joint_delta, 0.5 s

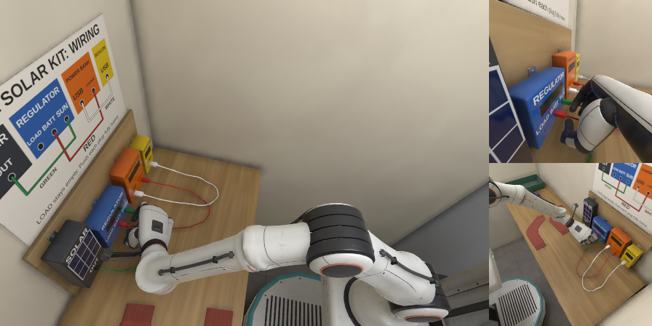R joints -6 47 89 -100 58 153, 824 -99 78, 58 -15 -80, 2 -98 20, 7, tips 24 46 155, 25 87 157, 9 62 105, -14 59 92, -31 57 83. Torso joints 541. Camera 530 238 892, -2 -66 -75, -97 -15 16

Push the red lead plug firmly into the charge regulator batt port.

R498451552499501503499t500501501i500499500m500500500r500499502l501499501
